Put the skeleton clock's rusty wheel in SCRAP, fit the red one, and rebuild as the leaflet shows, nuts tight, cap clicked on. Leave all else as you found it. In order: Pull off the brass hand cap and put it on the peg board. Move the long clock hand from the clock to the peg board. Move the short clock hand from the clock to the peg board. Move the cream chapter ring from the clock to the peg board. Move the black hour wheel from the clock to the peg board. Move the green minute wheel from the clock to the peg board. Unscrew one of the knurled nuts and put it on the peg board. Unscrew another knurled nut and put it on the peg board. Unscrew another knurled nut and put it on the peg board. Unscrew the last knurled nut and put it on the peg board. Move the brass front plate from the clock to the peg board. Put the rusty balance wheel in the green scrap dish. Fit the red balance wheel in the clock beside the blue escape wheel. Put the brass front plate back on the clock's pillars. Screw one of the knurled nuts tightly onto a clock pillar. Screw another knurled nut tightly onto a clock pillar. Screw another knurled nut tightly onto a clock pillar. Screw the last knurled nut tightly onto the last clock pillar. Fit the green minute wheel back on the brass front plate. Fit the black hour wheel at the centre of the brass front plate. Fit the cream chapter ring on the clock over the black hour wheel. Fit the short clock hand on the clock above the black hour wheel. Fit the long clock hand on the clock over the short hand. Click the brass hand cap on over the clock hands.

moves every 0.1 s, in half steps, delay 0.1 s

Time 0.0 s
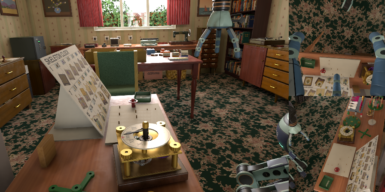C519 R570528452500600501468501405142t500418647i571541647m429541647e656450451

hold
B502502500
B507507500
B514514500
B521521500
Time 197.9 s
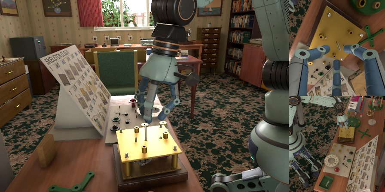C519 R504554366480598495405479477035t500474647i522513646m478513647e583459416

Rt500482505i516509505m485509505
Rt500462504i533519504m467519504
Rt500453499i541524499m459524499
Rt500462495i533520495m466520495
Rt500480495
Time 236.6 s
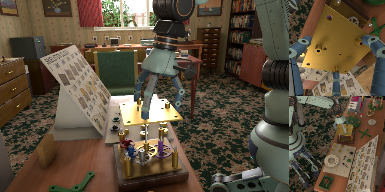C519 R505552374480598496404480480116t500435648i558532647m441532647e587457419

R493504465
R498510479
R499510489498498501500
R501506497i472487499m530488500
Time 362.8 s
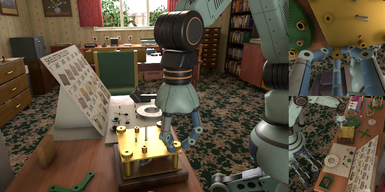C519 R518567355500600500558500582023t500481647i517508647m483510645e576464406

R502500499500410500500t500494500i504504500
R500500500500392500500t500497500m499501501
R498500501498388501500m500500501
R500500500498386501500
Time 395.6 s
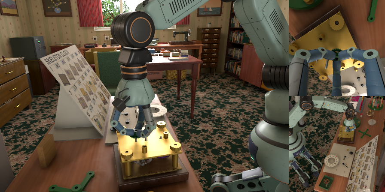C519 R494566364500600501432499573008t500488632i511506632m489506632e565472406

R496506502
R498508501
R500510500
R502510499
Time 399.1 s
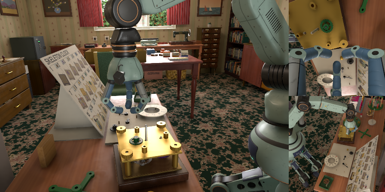C519 R487556380500600499414500551023t500480633i517510632m483510632e565471413

R452508602501450502500
R457522598501452502500
R462546581501452502500
R473572555500454500500
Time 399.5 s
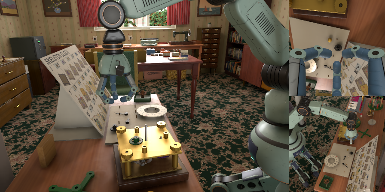C519 R477559403500600500401500516024t500480632i517510632m483510632e560474420

R485584528500458500500
R494572510501468502500
R499550503501478502500
R502524499
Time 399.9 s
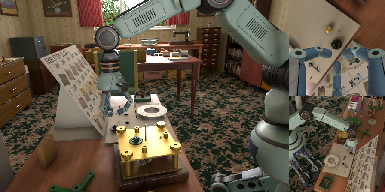C519 R473574410500600499401500486024t500480632i517510632m483510633e554481423

R500506500
R500498500501500502500
hold
hold
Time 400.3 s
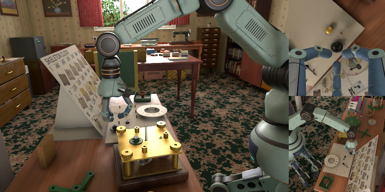C519 R473578411500600500402500481024t500480632i517510632m483510633e553481422

R502522499
R502542499
R500544500
R500534500
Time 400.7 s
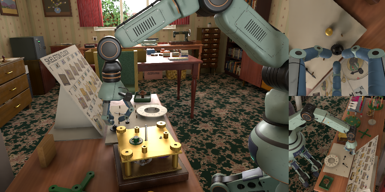C519 R473582410500600500402500481024t500480632i517510632m483510633e552482422

R500518500
R500506500
hold
hold
Rt500505500i496498500m504498500
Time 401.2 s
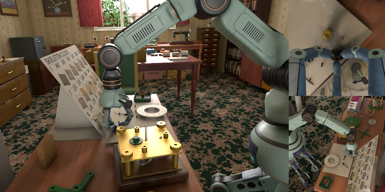C519 R473587411500600500402500481024t500480632i517510632m483510633e551484422

hold
Rt500505500i496498500m504498500
Rt500504500i496497500m504497500
Rt500504500i496497500m504497500
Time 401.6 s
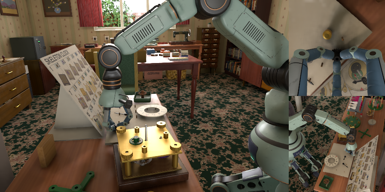C519 R473586410500600500402500481014t500485632i513508632m486508633e551484422

Rt500504500i496497500m504497500
Rt500500499i499500499m501500499
Rt500502498i496498497m504498497
Rt500504496i493496494m507496494
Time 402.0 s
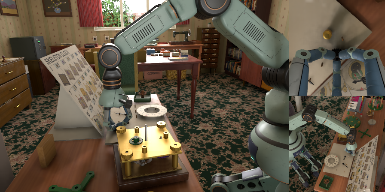C519 R473586410500600500402500481010t500487633i512507633m488507633e551484422

Rt500505496i492496494m508495494
Rt500505497i493496495
hold
hold
R500484500
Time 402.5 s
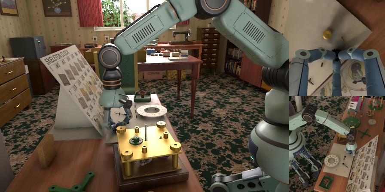C519 R473587410500600500402500481008t500488631i511506632m489506632e551484422

R500464500
R500450500
R500440500
R499426498
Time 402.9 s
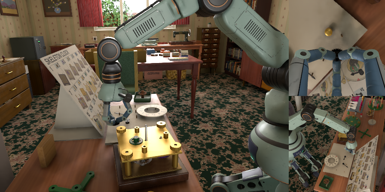C519 R473580410500600500402499481008t500488631i511506632m489506632e553482422

R503414496501498497500
R510414485
R518420470500498500500
R535440446
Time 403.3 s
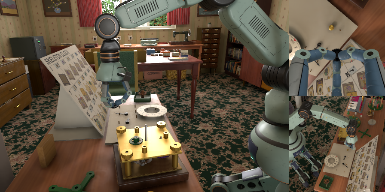C519 R474563409500600500402500481008t500488631i511506632m489506632e557477422

R547464426
R552484414499498498500
R554496413
R554500413500498500500
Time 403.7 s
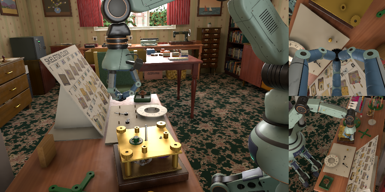C519 R483553394500600500402500479008t500488631i511506632m489506632e565470418

R555500412
R555502412499498498500
R552508418
R538516439
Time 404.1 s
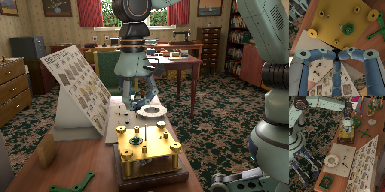C519 R495553375500600500402500478008t500488631i511506632m489506632e570467412

R523522463
R509516484
hold
hold
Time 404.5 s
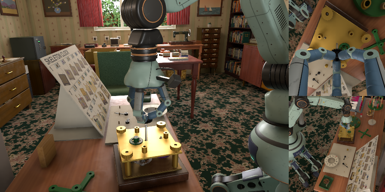C519 R500557366500600500402500478008t500488631i511506632m489506632e571467409

hold
R500500500
R500504500
R501506502
R501508502
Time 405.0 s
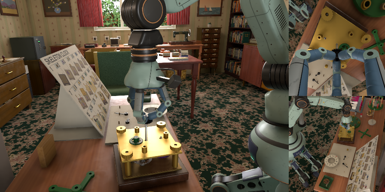C519 R501557366500600500402500478008t500488631i511506632m489506632e571467409

R500510500
R500510500
R500510500
R500510500
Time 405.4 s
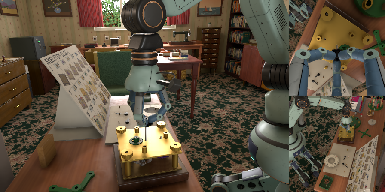C519 R501559366500600500402500478008t500488631i511506632m489506632e571467409

R500510500
R500510500
R500510500
R500510500
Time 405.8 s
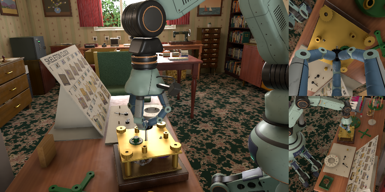C519 R501562366500600500402500478008t500488631i511506632m489506632e570468409

R500510500
R500510500
R500510500
R500512500
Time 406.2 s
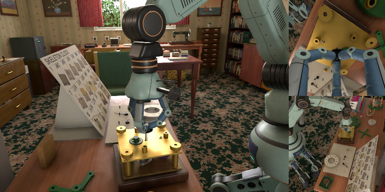C519 R501564366500600500402500478008t500488631i511506632m489506632e570468408

R500510500
R500510500
R500510500
R500510500
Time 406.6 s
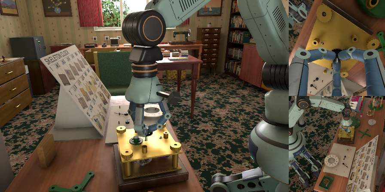C519 R501566366500600500402500478008t500488631i511506632m489506632e569469408

R500510500
R500510500
R500510500
R500510500
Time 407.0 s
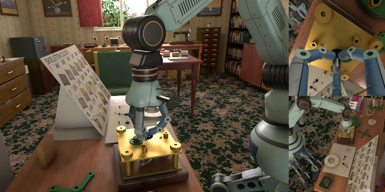C519 R501569366500600500402500478008t500488631i511506632m489506632e568469408

R500508500
hold
hold
Rt500502499i496498498m504498498
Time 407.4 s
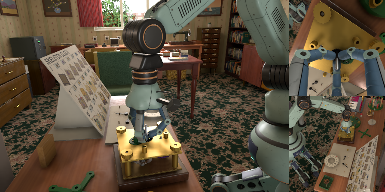C519 R501570366500600500402500478008t500488631i511506632m489506632e568470407

Rt500500499i499500500m501500500
Rt500498500i502501500m498501500
Rt500496500i504502500m496502500
Rt500494500i506503500m494503500
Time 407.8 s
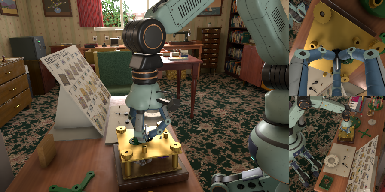C519 R501570366500600500402500478010t500487631i512506632m488506632e568470408

Rt500494501i505503501m495503501
hold
Rm499501500
hold
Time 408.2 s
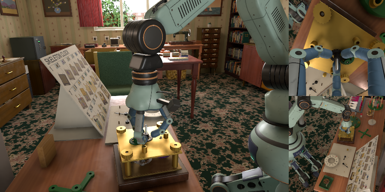C519 R501570366500600500402500478023t500480632i517509632m483509633e568470407

R500498500
R500490500
R500476500
R500456500
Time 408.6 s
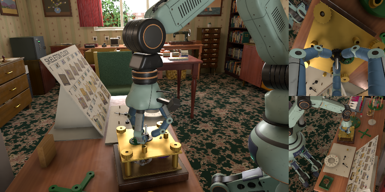C519 R501569366500600500402500478024t500480633i517510633m483510632e568469408

R500438500
R501438502
R500450500
R500470500
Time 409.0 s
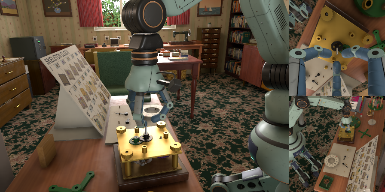C519 R501558366500600500402500478024t500480633i517510633m483510632e571467409

R500488500
hold
hold
hold
Rt500488501i510506500m490506500
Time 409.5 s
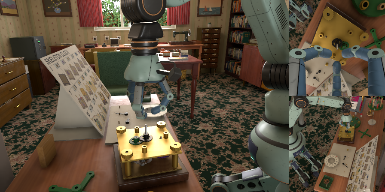C519 R501554366500600500402500478024t500480633i517510633m483510632e572466410

Rt500485507i521512514m479512514
Rt500470514i525515513m475515513
Rt500469511i531518510m469518510
Rt500463506i533520503m467520503
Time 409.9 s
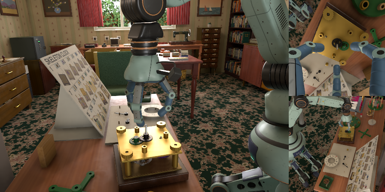C519 R501554366500600500402500478074t500456644i540523645m460523645e572466410

Rt500472501i527516500m473516500
Rt500479499
Rt500490499m494503499
hold
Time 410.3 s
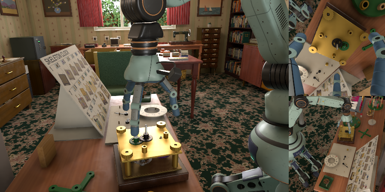C519 R501554366500600500402500478142t500420647i570541647m430541646e572466410

hold
hold
R501500524500492500500t500503500i497498501m503498501
R504500550500484500500t500507502i492495503m508495503
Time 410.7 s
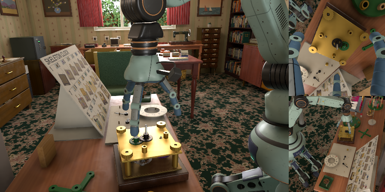C519 R501554366500600500403500477142t500418647i571541646m429541646e572466410

R506500580500478500500t500501500i498499501m503499501
R508500600501472502500t500504501i494497502m506497502
R508500609501468502500t500499500i501500500m499500500
R506500610500468500500t500504501i495497501m505497501
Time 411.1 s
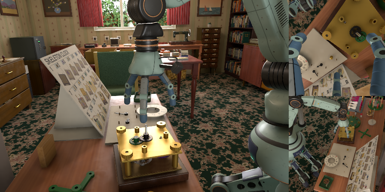C519 R502554385500600500409500460136t500423648i565538649m435538649e577462417

R506500610502468499500t500498499i504502498m496502498
R506498610502468499500t500502500i498499500m502499500
R507498612503468501500t500498498i504503498m496502498
R508500609501468502500t500499499i502501499m498501499
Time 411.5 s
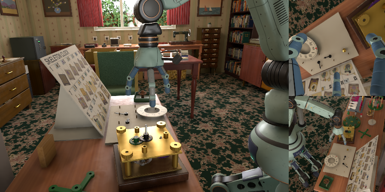C519 R503554409500600499421500439135t500424648i565537648m435537648e582459425

R506500610500466500500
R506504610502468499500
R506518605503468501500
R506536592503468501500
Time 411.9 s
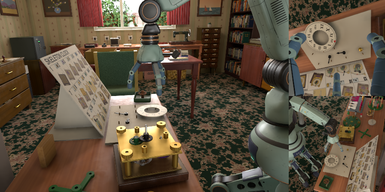C519 R505554433500600499438499422139t500422647i567539647m433539647e586457431

R504558563503472501500
R502574538502474499500
R499570516502478499500
R500556504503484501500
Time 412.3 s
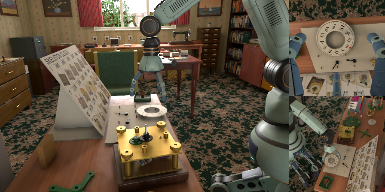C519 R506567445501600499456500410139t500422647i567539647m433539647e582460434

R500530500501492502500
R500510500
R500500500
hold
R500502500
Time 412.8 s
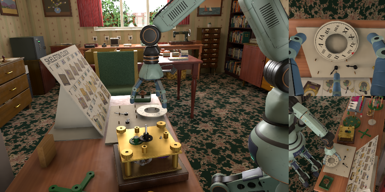C519 R506573446500600500461500408139t500422647i567539647m433539647e578462435

R501514502
R501528502
R501538502
R503542501
